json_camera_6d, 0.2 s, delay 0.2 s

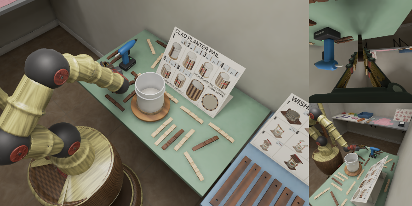R -267 -206 1210, -41 -45 79, -90 37 -25, 19. Base. Camera 1001, 0 -55 -83
{"arm": {"position": [-0.267, -0.206, 1.210], "rotation": [0.178, 0.812, 0.556, -0.895, 0.368, -0.251], "gripper": 0.019}, "base": [0.000, 0.000, 0.000]}

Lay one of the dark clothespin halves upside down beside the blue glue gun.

{"arm": {"position": [-0.257, -0.171, 1.228], "rotation": [0.295, 0.911, 0.290, -0.893, 0.371, -0.257], "gripper": 0.017}, "base": [0.000, 0.000, 0.000]}
